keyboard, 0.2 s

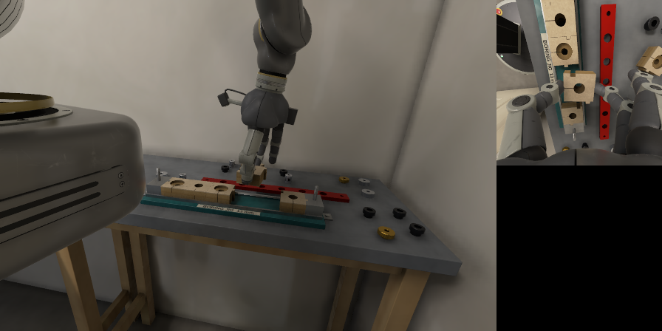R 19 178 486, -13 99 10, 29 -6 96, 49, tips 0 -38 175, 30 95 176, 0 35 177, -30 99 175. Base. Camera 268, 2 33 94, 100 -5 0

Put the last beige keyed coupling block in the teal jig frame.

> d27 f3 s19 q5 x15
